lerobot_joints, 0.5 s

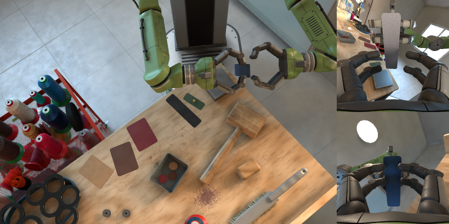R joints -4 -4 49 39 120 -102 57, 517 88 222, 1 100 -4, 86 -3 -51, 24, tips 18 -22 129, 18 18 129, -18 23 130, -18 -24 131. L joints 22 6 30 43 144 -146 76, 485 112 178, 0 -100 0, -86 0 50, 50, tips 18 33 132, 18 -33 132, -18 -32 132, -18 33 132. Torso joints 753. Camera 958 -73 1051, -37 -8 -92, 5 99 -11
{"right_j1.pos": -4.5, "right_j2.pos": -4.1, "right_j3.pos": 49.2, "right_j4.pos": 39.0, "right_j5.pos": 120.1, "right_j6.pos": -102.0, "right_j7.pos": 56.8, "right_grip.pos": 19, "right_thumb_x.pos": 18.4, "right_thumb_y.pos": -22.5, "right_thumb_z.pos": 128.8, "right_index_x.pos": 18.4, "right_index_y.pos": 17.6, "right_index_z.pos": 128.6, "right_middle_x.pos": -18.4, "right_middle_y.pos": 23.3, "right_middle_z.pos": 130.1, "right_ring_x.pos": -18.4, "right_ring_y.pos": -23.9, "right_ring_z.pos": 130.7, "left_j1.pos": 22.4, "left_j2.pos": 5.7, "left_j3.pos": 29.6, "left_j4.pos": 42.7, "left_j5.pos": 143.8, "left_j6.pos": -145.8, "left_j7.pos": 75.6, "left_grip.pos": 40, "left_thumb_x.pos": 18.4, "left_thumb_y.pos": 32.7, "left_thumb_z.pos": 131.8, "left_index_x.pos": 18.4, "left_index_y.pos": -33.2, "left_index_z.pos": 131.6, "left_middle_x.pos": -18.4, "left_middle_y.pos": -32.1, "left_middle_z.pos": 131.5, "left_ring_x.pos": -18.4, "left_ring_y.pos": 32.5, "left_ring_z.pos": 131.5, "t1.pos": 753.5}

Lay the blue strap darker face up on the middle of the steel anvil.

{"right_j1.pos": -6.2, "right_j2.pos": -12.5, "right_j3.pos": 60.5, "right_j4.pos": 46.0, "right_j5.pos": 96.9, "right_j6.pos": -97.6, "right_j7.pos": 72.6, "right_grip.pos": 19, "right_thumb_x.pos": 18.4, "right_thumb_y.pos": -22.5, "right_thumb_z.pos": 128.8, "right_index_x.pos": 18.4, "right_index_y.pos": 17.2, "right_index_z.pos": 128.0, "right_middle_x.pos": -18.4, "right_middle_y.pos": 18.0, "right_middle_z.pos": 127.7, "right_ring_x.pos": -18.4, "right_ring_y.pos": -18.2, "right_ring_z.pos": 128.2, "left_j1.pos": 26.2, "left_j2.pos": 3.0, "left_j3.pos": 37.4, "left_j4.pos": 44.1, "left_j5.pos": 150.7, "left_j6.pos": -153.9, "left_j7.pos": 89.2, "left_grip.pos": 40, "left_thumb_x.pos": 18.4, "left_thumb_y.pos": 32.6, "left_thumb_z.pos": 131.9, "left_index_x.pos": 18.4, "left_index_y.pos": -33.5, "left_index_z.pos": 132.2, "left_middle_x.pos": -18.4, "left_middle_y.pos": -32.4, "left_middle_z.pos": 131.6, "left_ring_x.pos": -18.4, "left_ring_y.pos": 32.8, "left_ring_z.pos": 131.3, "t1.pos": 753.5}
